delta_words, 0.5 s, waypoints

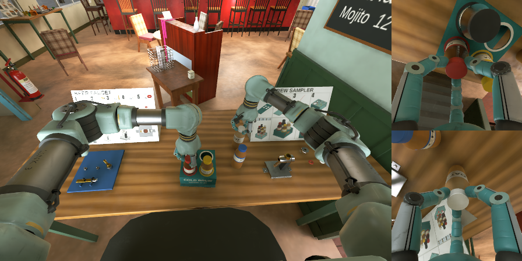R 229 538 511, -1 100 -1, -27 0 96, 30, tips 0 -21 146, 21 12 146, -20 12 146. L -27 536 337, 0 100 1, 58 -1 81, 29, tips 0 22 146, 20 -12 146, -18 -12 146. Base. Camera 1536, 0 73 68, 100 0 0

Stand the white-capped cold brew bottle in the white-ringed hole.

R right 2 up 19 close 15t500515492i479488488m521488488 L up 23 near 1 tipnear 1 open 9t500505500i504497500m496497501 B500500499
